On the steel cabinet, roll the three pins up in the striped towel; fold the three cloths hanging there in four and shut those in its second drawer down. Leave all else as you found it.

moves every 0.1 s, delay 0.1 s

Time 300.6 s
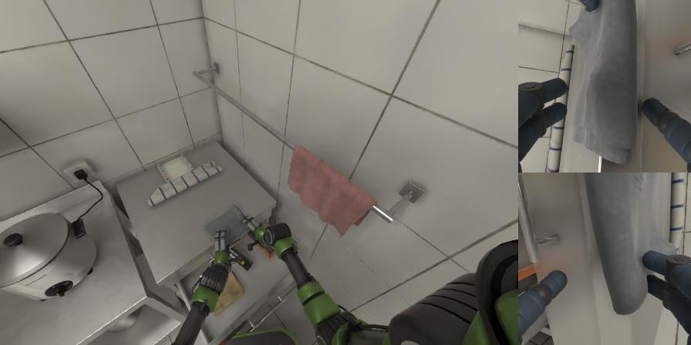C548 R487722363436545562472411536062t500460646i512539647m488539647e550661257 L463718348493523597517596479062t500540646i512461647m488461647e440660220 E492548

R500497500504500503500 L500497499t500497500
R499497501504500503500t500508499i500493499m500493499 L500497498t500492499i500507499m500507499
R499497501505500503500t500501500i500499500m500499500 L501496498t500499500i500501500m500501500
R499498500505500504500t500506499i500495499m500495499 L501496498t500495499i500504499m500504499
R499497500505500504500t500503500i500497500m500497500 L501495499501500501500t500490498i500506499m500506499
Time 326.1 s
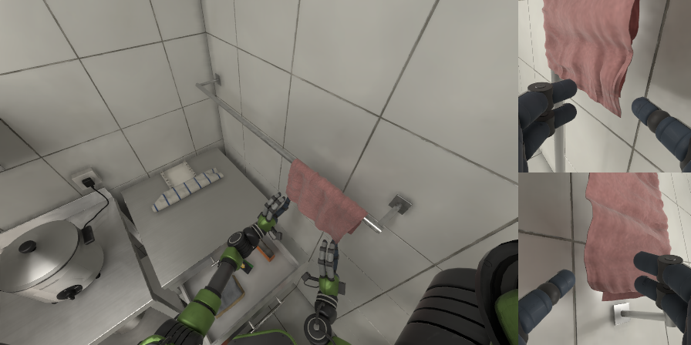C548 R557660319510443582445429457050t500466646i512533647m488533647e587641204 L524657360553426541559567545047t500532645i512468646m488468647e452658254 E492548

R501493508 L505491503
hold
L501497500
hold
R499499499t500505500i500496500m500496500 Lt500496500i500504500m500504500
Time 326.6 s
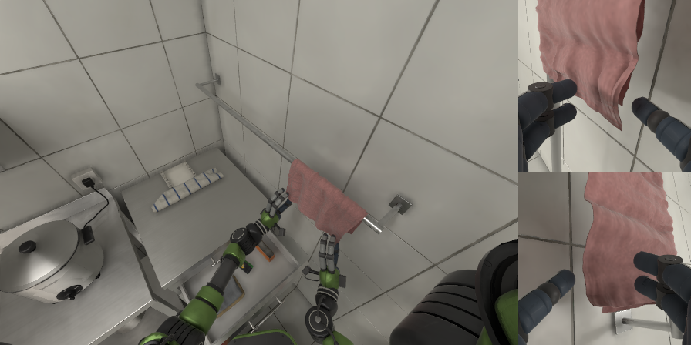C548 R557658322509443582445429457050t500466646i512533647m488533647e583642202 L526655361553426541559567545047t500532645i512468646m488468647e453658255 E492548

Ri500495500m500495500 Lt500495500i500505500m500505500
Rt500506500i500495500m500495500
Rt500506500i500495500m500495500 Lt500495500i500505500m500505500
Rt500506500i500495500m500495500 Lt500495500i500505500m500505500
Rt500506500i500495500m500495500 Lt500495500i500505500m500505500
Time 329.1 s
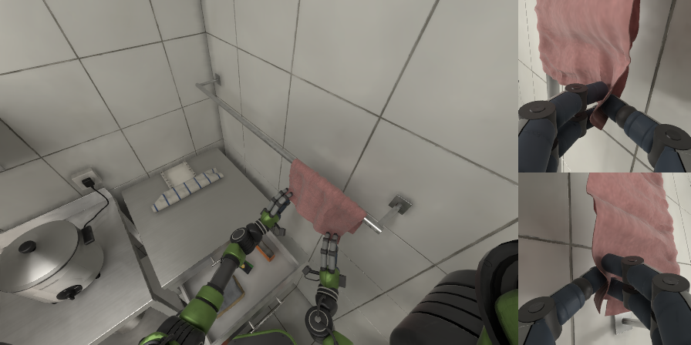C548 R557658322509443582445429457000t500495647i512507648m488506648e583642202 L526655362553426541559567545000t500505646i512494647m488496647e453658255 E492548

hold
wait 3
R497499499 L496499499500500501500
R493498498498499502500 L492499498499500502500
R486498497496499504500 L486499497498500504500
R480497496495498506500 L480499496497501505500
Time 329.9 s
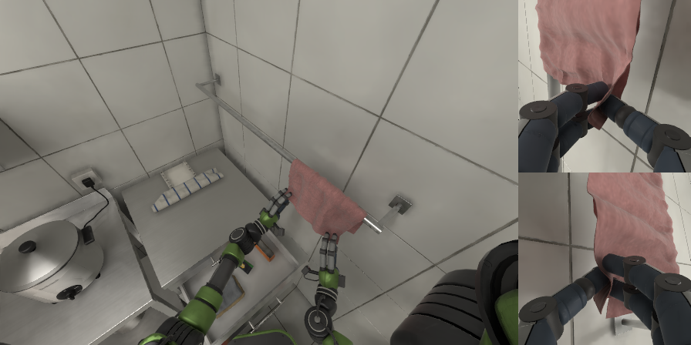C548 R555658322510445583446427458000t500496647i512507648m488506647e587642204 L524655361555427542557569545000t500504646i512495648m488496647e452659254 E492548

R474497495493498507500 L474499495496502507500
R470497494491498508500 L469498495495502508500
R466496494490498509500 L466499494495502510500
R465496493490497510500 L465499494495501510500
R464496492490497510500 L464498494494501510500
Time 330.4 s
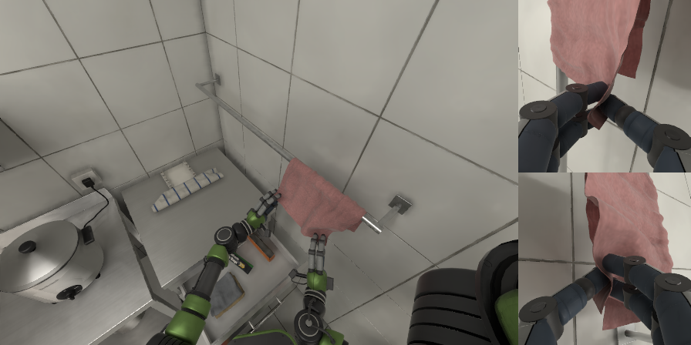C548 R544657320513456589456417465000t500496646i512507648m488506647e601643223 L512655360563437545550578539000t500504646i512495648m488496647e447660246 E492548

R464496491490497510500 L463498493493501510500
R463495490490497510500 L462496492492500511500
R462494489489497511500 L461496491492500511500
R460493488489497511500 L459494490491499511500
R460492488489496512500 L458493490491499511500
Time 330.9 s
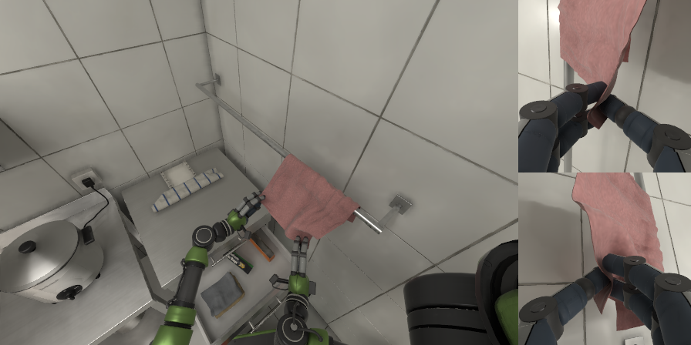C548 R528655316515473595472406478000t500496646i512507648m488506647e599648239 L496654357573454551536589528000t500504646i512495648m488496647e444661238 E492548

R460492487489496513500 L457493489490498512500
R459491487489496513500 L458492489490498512500
R459491486488496514500 L458492488490498512500
R460491486488496514500 L458492487491498511500
R461490485488495515500 L458492487491498511500
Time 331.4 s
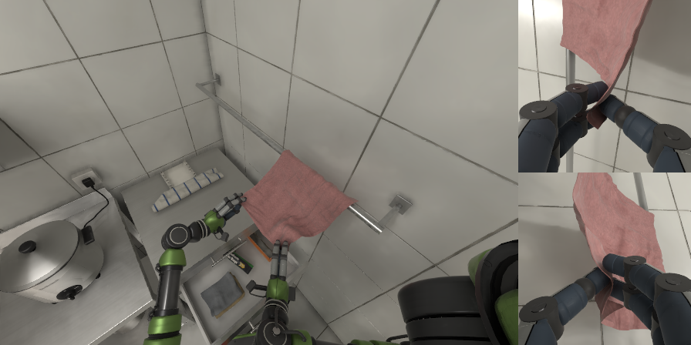C548 R514653312513490599489401491000t500497646i512507648m488506647e589654247 L481651353577472557522596517000t500504646i512495648m488496647e444661233 E492548

R461489485488495516500 L459493486491498510500
R462489485487495517500 L460492486492497510500
R462489485487496517500 L461492486493497509500
R463488486488496516500 L463491487494497508500
R464488487489497515500 L464491487494497507500
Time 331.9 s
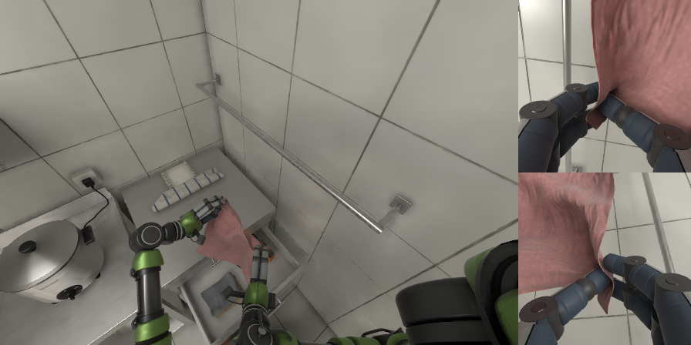C548 R498649306507510599512401509000t500497646i512507648m488506647e576658249 L465649348577489562508599507000t500504646i512495648m488496647e445661232 E492548

R465488488490497514500 L465490488495496505500
R467489488490497514500 L466490489496496505500
R470489489491498513500 L469490490497496504500
R474490491493498511500 L473491491498497503500
R480492493494499509500 L479492493498498502500
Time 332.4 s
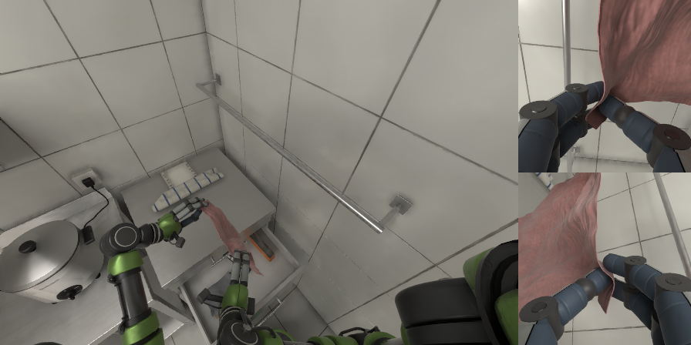C548 R485645302501524597529407522000t500497646i512507648m488506647e563660250 L452646344574498567502600501000t500504646i512494648m488496647e445661234 E492548

R485495494496499506500 L486494495499498502500
R492497496 L492496496
R497498498499499502500
R500499499 L499499498500500500500
hold
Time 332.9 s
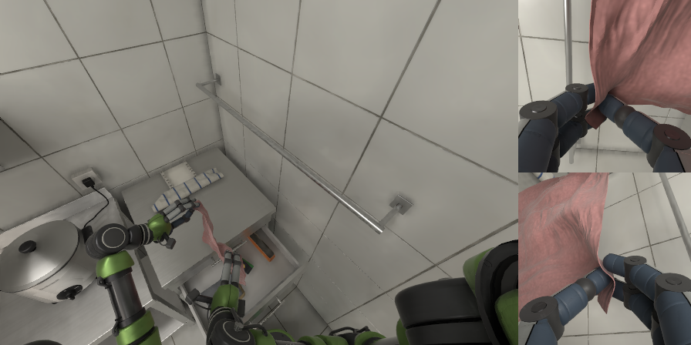C548 R481644301498527596534410526000t500497646i512507648m488506647e560661250 L448644343573500568500600500000t500504646i512494648m488496647e444661235 E492548

hold
hold
hold
R501500498 L502499499
R502500498 L503500499
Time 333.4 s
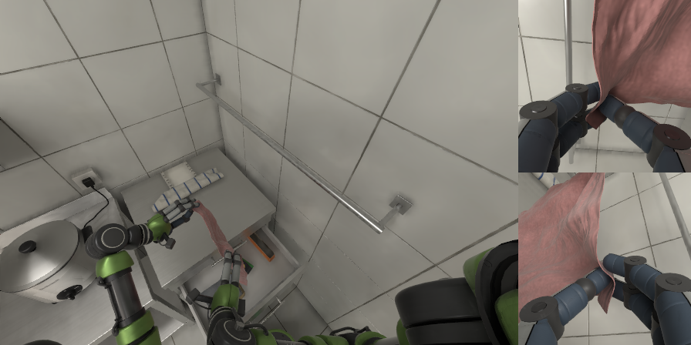C548 R481644301498527596534410526000t500497646i512507648m488506647e560661250 L448644343573500568500600500000t500504646i512494648m488496647e444661235 E492548

hold
hold
L501499499
hold
hold
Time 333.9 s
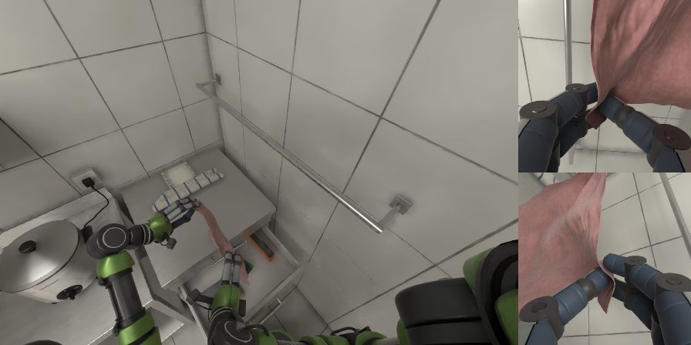C548 R481644301498527596534410526000t500497646i512507648m488506647e560661250 L448645343573500568500600500000t500504646i512494648m488496647e444661235 E492548

hold
hold
hold
hold
hold
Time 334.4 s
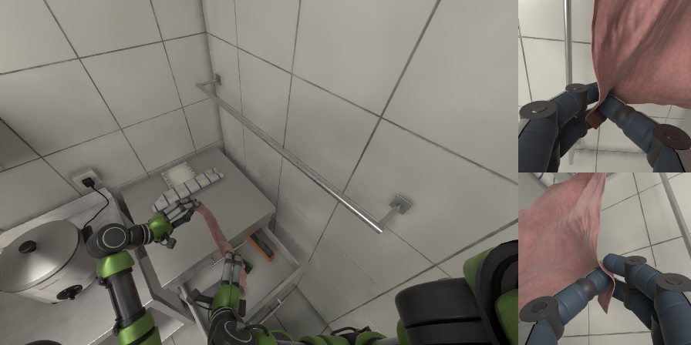C548 R481644301498527596534410526000t500497646i512507648m488506647e560661250 L448645343573500568500600500000t500504646i512494648m488496647e444661235 E492548

hold
hold
hold
hold
hold
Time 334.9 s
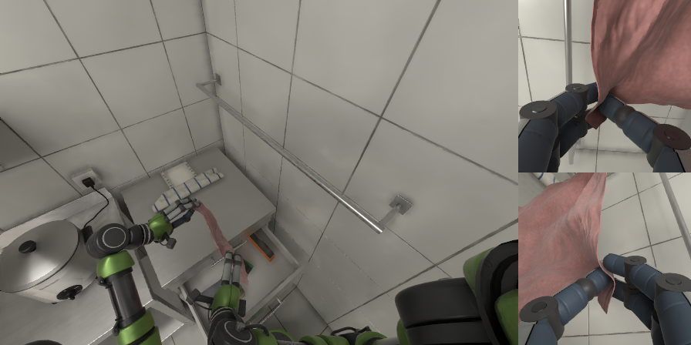C548 R481644301498527596534410526000t500497646i512507648m488506647e560661250 L448645343573500568500600500000t500504646i512494648m488496647e444661235 E492548

hold
hold
hold
hold
hold
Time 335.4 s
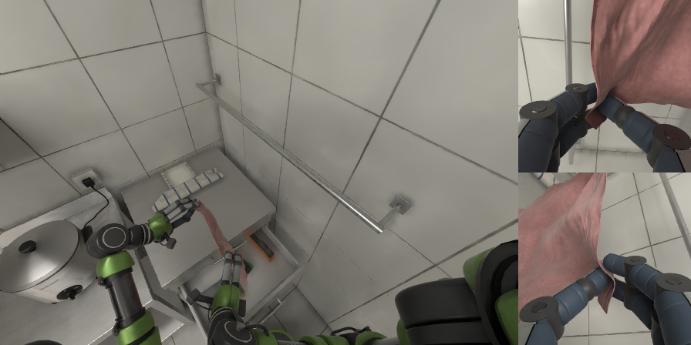C548 R481644301498527596534410526000t500497646i512507648m488506647e560661250 L448645343573500568500600500000t500504646i512494648m488496647e444661235 E492548

hold
hold
hold
hold
hold
